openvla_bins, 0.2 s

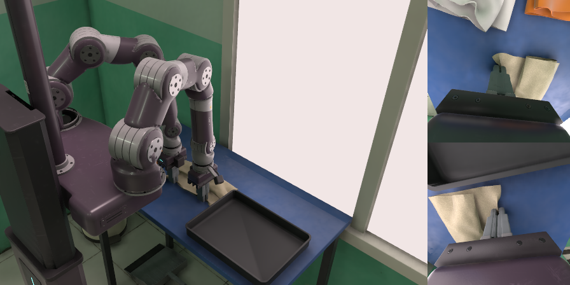R -38 184 1524, -2 82 57, -68 41 -61, 5. L -145 128 1600, -1 82 58, 68 -42 60, 2. Base. Camera 1041, 1 -82 -58

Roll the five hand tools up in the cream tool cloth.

129 127 129 128 128 128 17 129 127 129 128 128 128 17 128 128 128
